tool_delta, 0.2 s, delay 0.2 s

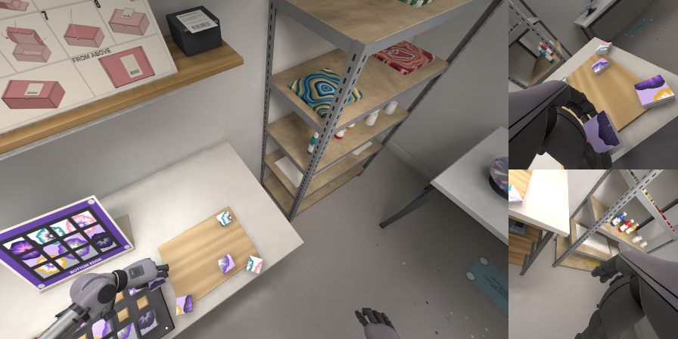R 323 774 -83, 15 99 -3, 3 3 100, 96, tips 15 -12 123, 26 105 124, 5 106 125, -16 106 122, -40 102 103. L -358 870 77, 0 100 0, -86 0 -51, 50, tips 15 -13 125, 23 -78 126, 5 -79 126, -12 -43 56, -28 -40 51. Base. Camera 956, 0 85 53, 100 0 0

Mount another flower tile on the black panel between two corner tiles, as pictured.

R500500500500500500500t500500500r500500500 L532578508500500495485t501485498i499508499m500506499r500500500l500500500 B500500500
